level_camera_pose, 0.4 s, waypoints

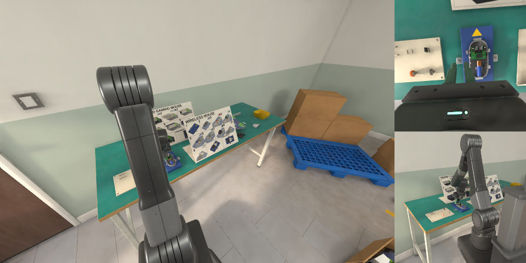R -226 602 585, -19 94 28, 83 0 56, 18. Base. Head -20 34. Camera 687, 0 57 82, 100 0 0
R444651396481594528583500556018 B500500500 E500500

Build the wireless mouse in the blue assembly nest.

R413653393481594528583500556018
